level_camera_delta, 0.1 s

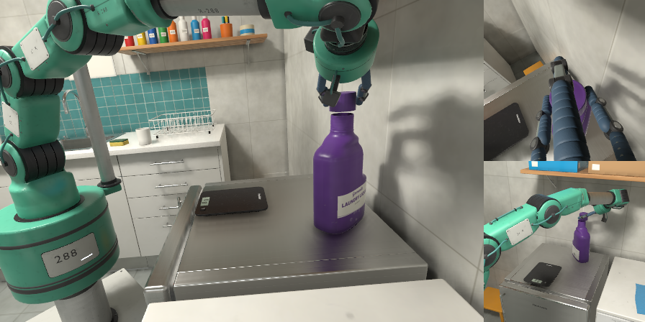R 230 49 619, 30 50 81, 90 -43 -6, 66. Camera 381, -3 30 95, 100 9 0

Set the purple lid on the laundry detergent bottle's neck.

R504503509500500500491
